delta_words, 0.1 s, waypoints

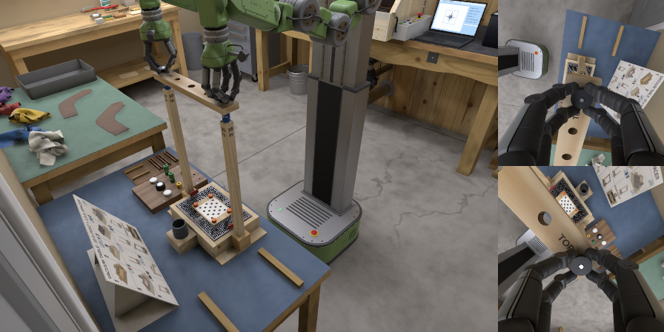R -305 399 1101, 0 100 0, -100 0 -8, 10, tips 18 -13 147, 18 13 147, -18 15 147, -18 -14 147. L -92 399 857, 0 100 0, -63 0 -78, 6, tips 19 12 145, 18 -11 146, -18 -8 145, -18 11 145. Base. Camera 1663, -4 60 80, 100 6 0

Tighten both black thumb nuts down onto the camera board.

R left 1 cw 40 close 1t500500500i500500500m500498500r500500499 L up 1 cw 41 close 6t500497499i500505499m500503499r500497499 B500500500
